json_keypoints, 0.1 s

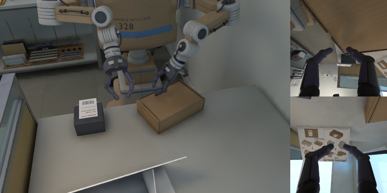R 562 -133 208, 72 9 -68, -13 99 0, 24, tips 0 -21 146, 0 20 146. L 428 22 104, -6 -53 -85, 100 2 -8, 36, tips 0 29 147, 0 -24 147. Base. Camera 1261 -153 832, -73 11 -67, 17 99 -2
{"right": {"points": [475.5, -144.2, 289.8, 565.3, -154.6, 207.9, 559.5, -111.0, 207.9], "thumb": [0.0, -20.8, 145.6], "index": [0.0, 19.9, 146.1]}, "left": {"points": [435.0, 85.3, 205.4, 455.8, 22.2, 101.7, 400.3, 20.9, 106.3], "thumb": [0.0, 28.6, 146.9], "index": [0.0, -23.7, 146.6]}, "base": [0.0, 0.0, 0.000]}

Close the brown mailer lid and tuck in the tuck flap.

{"right": {"points": [474.4, -144.3, 290.5, 564.4, -154.6, 208.7, 558.6, -111.1, 208.6], "thumb": [0.0, -20.7, 145.6], "index": [0.0, 20.2, 146.2]}, "left": {"points": [416.3, 81.5, 235.0, 432.6, 18.3, 131.6, 386.0, 17.2, 135.6], "thumb": [0.0, 21.6, 145.9], "index": [0.0, -19.7, 146.6]}}
